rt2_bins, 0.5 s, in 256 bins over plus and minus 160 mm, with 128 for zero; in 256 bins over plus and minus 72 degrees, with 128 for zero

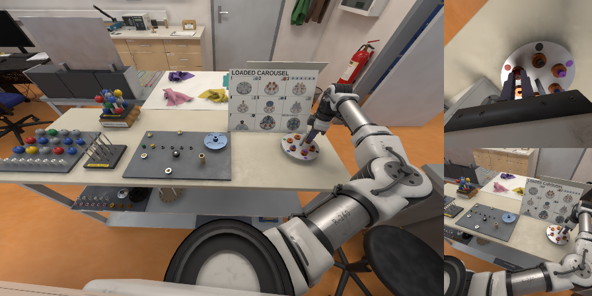R 775 -367 52, 0 0 -100, -95 31 0, 13. Base. Camera 248 6 545, 66 5 -75, 8 -100 0

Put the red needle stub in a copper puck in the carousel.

0 128 129 128 128 128 128 196 128 128 128
